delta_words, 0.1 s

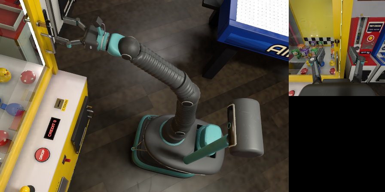R -150 746 547, -98 -1 20, 20 -3 98, 72. Camera 2012, 16 91 39, 98 -17 0

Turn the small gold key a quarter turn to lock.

R right 35 down 1 near 7 tipaway 0
